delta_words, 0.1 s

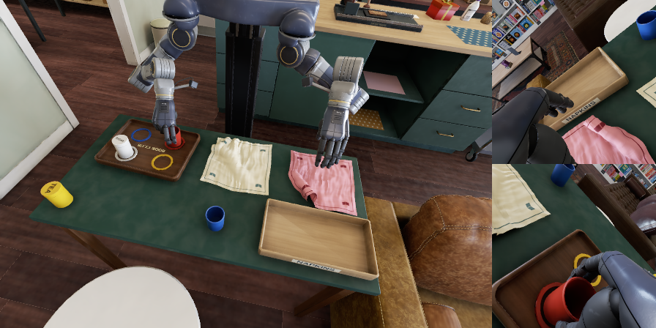R -232 620 642, 0 100 0, 7 0 -100, 46, tips 15 14 124, 24 75 125, 6 75 125, -10 42 56, -22 42 51. L 268 500 492, 0 100 0, 18 0 98, 96, tips 15 12 123, 21 -106 124, 4 -106 125, -13 -107 122, -28 -104 102. Base. Camera 670, 6 77 64, 100 -8 0

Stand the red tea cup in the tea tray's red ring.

R left 1 close 15t501512499i499494499m500495499r500500501l500500500 L right 0 B500500500
